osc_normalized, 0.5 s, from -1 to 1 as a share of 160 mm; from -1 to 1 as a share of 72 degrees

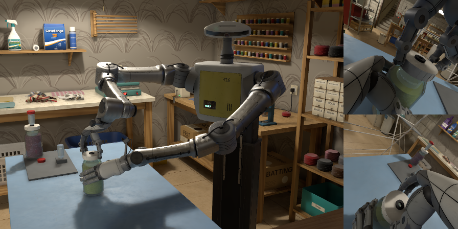R 662 -307 170, 0 1 -100, -9 -100 -1, 66, tips 12 7 134, 27 90 135, 8 90 135, -11 47 60. L 662 -310 82, -9 -86 -50, -100 10 0, 78, tips 11 -4 134, 25 -97 136, 7 -100 136, -11 -99 131. Base. Camera 1655 757 674, -81 -54 -23, -56 83 0

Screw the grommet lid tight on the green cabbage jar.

[0.000, 0.000, 0.000, 0.000, 0.000, 0.000, -0.38, -0.009, -0.102, 0.005, 0.008, 0.061, 0.003, 0.004, 0.057, 0.004, 0.000, 0.000, 0.000, 0.000, 0.000, 0.000, 0.000, 0.000, 0.000, -0.21, -0.005, 0.023, 0.006, 0.006, -0.014, -0.002, 0.004, -0.008, 0.001, 0.002, -0.008, 0.001, 0.000, 0.000, 0.000]
